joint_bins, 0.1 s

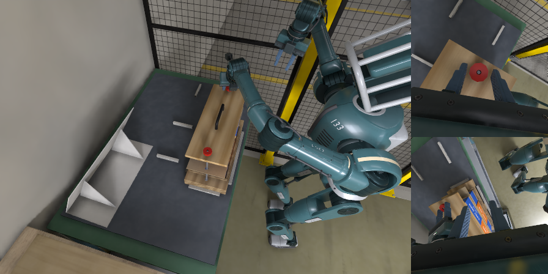R joints 144 48 -92 113 -47 109 1, 299 -194 429, 12 -4 -99, -92 36 -12, 36. L joints 106 -8 -90 58 -68 67 -14, 492 -205 279, 8 -48 -87, -99 -17 0, 45. Torso joints 368. Base. Camera 500 631 985, 7 -60 -79, -99 -13 1

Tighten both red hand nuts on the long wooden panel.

128 128 128 128 128 128 128 84 130 128 130 126 129 131 127 105 128 128 128 128
